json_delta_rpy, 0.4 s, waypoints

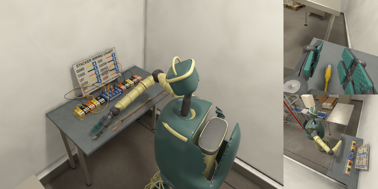R 700 110 921, 14 91 -38, 99 -15 0, 44. Base. Camera -202 829 2212, 42 -65 -63, -83 -55 1

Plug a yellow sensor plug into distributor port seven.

{"arm": {"position": {"x": 10.0, "y": -1.7, "z": -43.1}, "grip": 0.19}}
